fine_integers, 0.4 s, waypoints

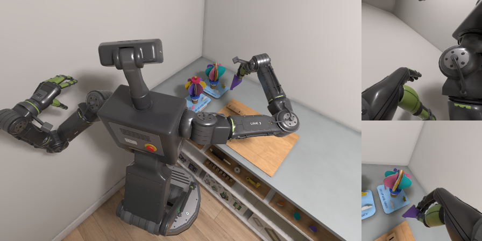R 535 -304 205, 4 17 -98, 98 19 7, 0, tips 15 38 125, 24 53 125, 6 54 125, -10 40 63, -21 39 57. L 9 343 374, 69 14 -71, -73 17 -66, 96, tips 15 12 123, 21 -106 124, 4 -106 125, -13 -107 122, -28 -104 102. Base. Camera -345 -292 879, 57 23 -79, 33 -94 -4
53469,-30436,20528,-19354,-23630,-2379,36,1453,3832,12485,2376,5304,12540,593,5431,12519,-1032,4036,6282,-2138,3944,5687,946,34259,37372,-16084,18121,-4924,9600,1503,1200,12308,2110,-10567,12423,399,-10621,12529,-1254,-10690,12154,-2815,-10438,10221,0,0,0

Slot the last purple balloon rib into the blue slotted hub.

57347,-25265,21762,-25137,-18615,-2776,31,1498,4139,12411,2388,5077,12502,667,5325,12486,-1000,4056,6319,-2099,3938,5668,957,34284,37362,-16092,18126,-4931,9600,1499,1197,12309,2112,-10566,12424,399,-10619,12530,-1257,-10691,12154,-2816,-10436,10223,1,1,2
